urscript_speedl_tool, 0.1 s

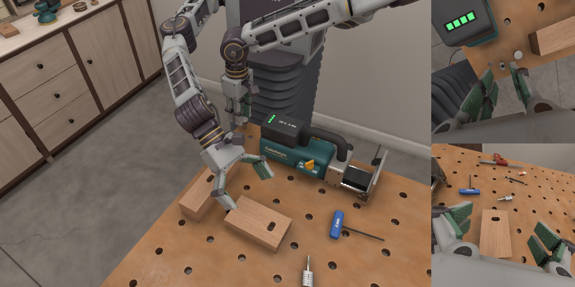R 27 603 425, 52 63 -58, -74 0 -67, 112. L 16 611 727, 0 100 0, -61 0 -79, 34. Camera 741, -7 71 70, 100 9 0

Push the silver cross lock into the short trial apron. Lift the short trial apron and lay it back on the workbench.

speedl(in_tool([-0.094, -0.001, 0.078, 0.00, 0.00, 0.00]), a=5) # right
rq_move(0) # right
speedl(in_tool([0.003, -0.001, 0.119, 0.00, 0.00, 0.00]), a=5) # left
rq_move(178) # left
